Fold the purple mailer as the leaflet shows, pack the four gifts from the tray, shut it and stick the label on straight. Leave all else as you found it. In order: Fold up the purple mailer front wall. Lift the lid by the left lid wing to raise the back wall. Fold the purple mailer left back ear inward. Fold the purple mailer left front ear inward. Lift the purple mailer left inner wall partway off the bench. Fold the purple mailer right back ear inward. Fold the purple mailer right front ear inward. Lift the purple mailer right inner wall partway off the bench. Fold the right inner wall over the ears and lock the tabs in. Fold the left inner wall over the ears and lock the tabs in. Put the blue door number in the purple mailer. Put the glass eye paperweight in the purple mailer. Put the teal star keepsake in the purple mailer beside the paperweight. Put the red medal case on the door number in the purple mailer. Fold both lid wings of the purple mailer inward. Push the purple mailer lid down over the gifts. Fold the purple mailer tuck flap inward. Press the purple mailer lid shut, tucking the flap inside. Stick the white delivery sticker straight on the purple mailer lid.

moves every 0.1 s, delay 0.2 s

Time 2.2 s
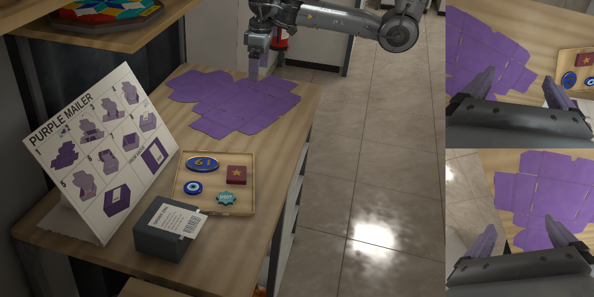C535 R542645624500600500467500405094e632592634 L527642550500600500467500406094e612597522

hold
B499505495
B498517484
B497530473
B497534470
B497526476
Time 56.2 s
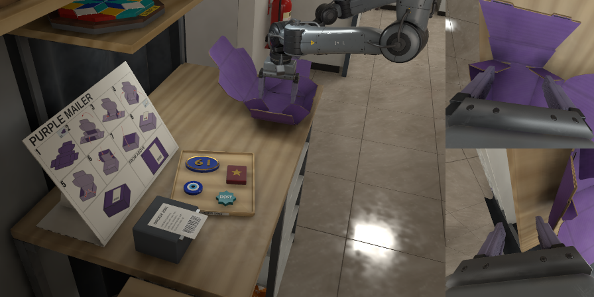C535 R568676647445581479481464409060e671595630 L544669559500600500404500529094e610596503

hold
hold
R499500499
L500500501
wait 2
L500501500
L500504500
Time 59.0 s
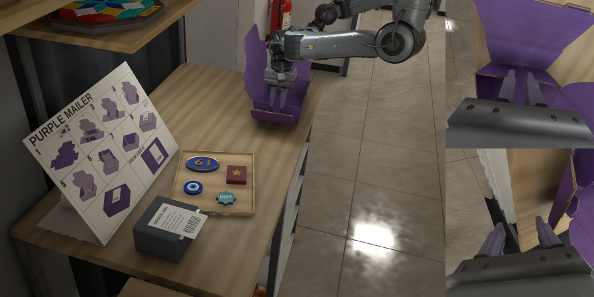C535 R568676647445581479481464409060e671595630 L545676560500600500404499530014e607595501

L503510501
R498495494499500501500 L503509500
R494488482496499504500 L503509499
R491484473494498505500 L504509499
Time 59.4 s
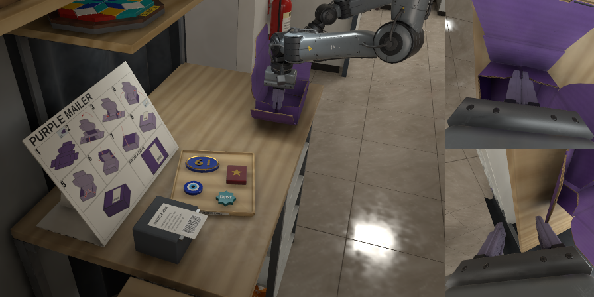C535 R567676647445581479481464409060e671595630 L545677561499600500404499529004e606595501

R491484470493498504500 L504509499
R490485469494499503500
R490488469496499502500
R490492469
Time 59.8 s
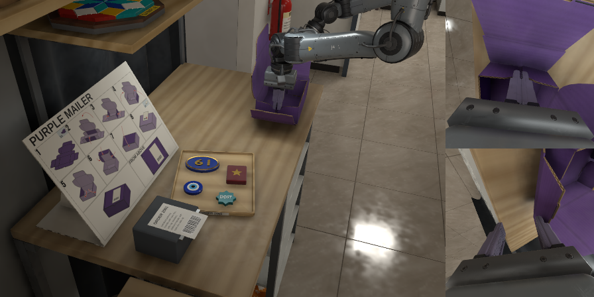C535 R563669635441575471485455412060e671595626 L545678561499600500404499529004e605595501

R491497469e497500480
R492501469
R492504470
R493507474
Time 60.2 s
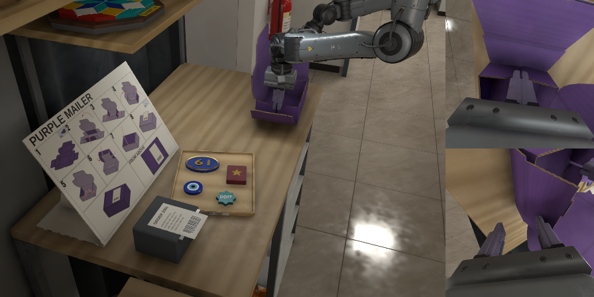C535 R559666621440574469487452413060e671595618 L545678561499600500404499529003e605595501

R494510478
R495510481
R496509482
R496510486503501499496
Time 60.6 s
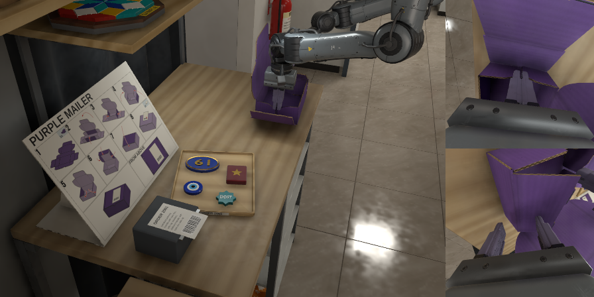C535 R556670611440574469486453413060e669595613 L545678561499600500404499529003e605595500

R497512493509502496500
R499513498513504496492
R499513501515505497500
R498515500515505499494
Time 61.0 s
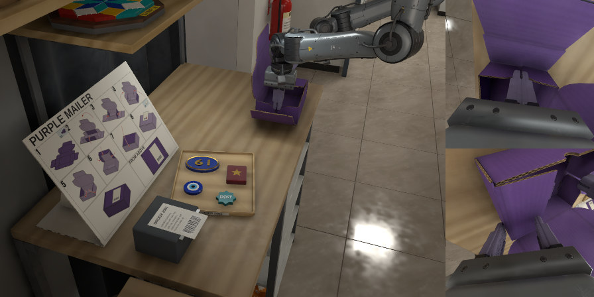C535 R554674606442578477483461409053e667595610 L545678561499600500404499529003e605595501

R498515501516505500500
R498516500517505501496
R498516501516505502500
R498515501513504502496
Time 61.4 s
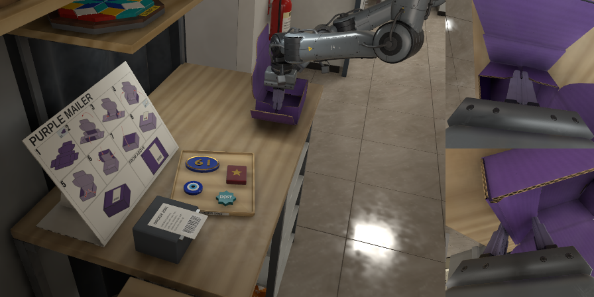C535 R553679607442581502475484404044e667594608 L546678561499600500404499529003e606595501

R499514501508502502500
R499511499503501503497
R501507499
R502504500500500500490
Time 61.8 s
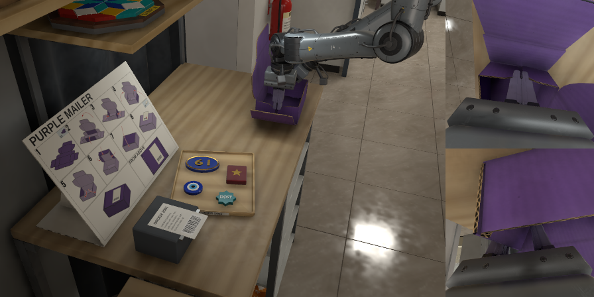C535 R552684608439577519471500404039e661594605 L546678561499600500404499529003e606595501

R503503503500500500490
R503502502499500500490
R504501505500501500490
R503500503500501500487
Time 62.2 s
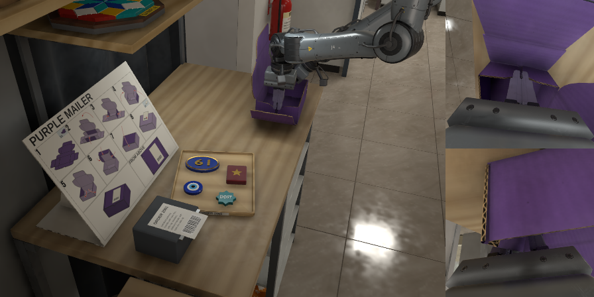C535 R553684610439577519471500404022e662594606 L546678561499600500404499529003e606595501

hold
R501500499500500500500
hold
hold
R501500500500500500509e500501505
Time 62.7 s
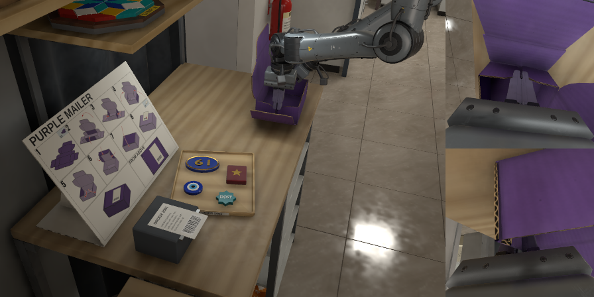C535 R553684611439577519470500405013e663594607 L545678561499600500404499529003e606595501

Re500503514
Re499503520
Re498503521
R501500500501500500500e496502519
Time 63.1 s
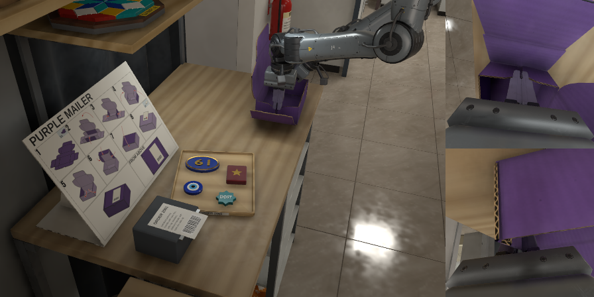C535 R553684611439577519470500405013e663595609 L545678561499600500404499529003e606595501

R501501501506502498500e490501505
R502502502511504496500
R503503502514506496509
R503504502514506496510e472496483
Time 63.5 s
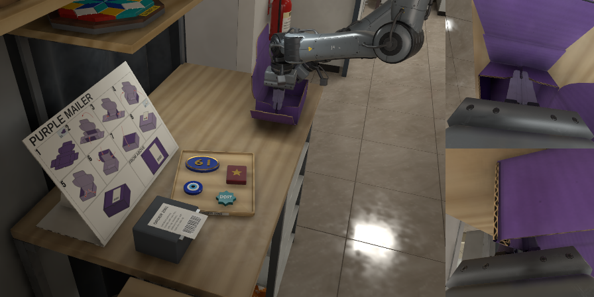C535 R554684612441576527468509406016e659596615 L545678561499600500404499529003e606596501

R503506501510505497506e477496489
R502506501e486497493
R502509500
R502510499
